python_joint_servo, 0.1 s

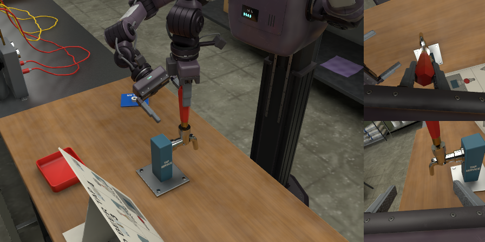R joints 38 53 -46 103 -60 24 -127, 447 -63 140, -4 88 -47, 96 -10 -27, 110. L joints 124 13 -117 89 -72 34 -50, 501 40 248, -1 0 -100, 55 83 0, 30. Torso joints 743. Base. Camera 1106 616 812, -57 -55 -61, -70 71 0
right.servo_j([0.663, 0.920, -0.806, 1.800, -1.040, 0.410, -2.210])
right.gripper.move(0.110)
left.servo_j([2.169, 0.218, -2.038, 1.557, -1.260, 0.589, -0.865])
left.gripper.move(0.030)
torso.move(0.743)
base.move(0.000, 0.000, 0.000)

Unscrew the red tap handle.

right.servo_j([0.663, 0.919, -0.807, 1.798, -1.039, 0.410, -2.212])
left.servo_j([2.173, 0.218, -2.042, 1.562, -1.256, 0.585, -0.389])
left.gripper.move(0.000)
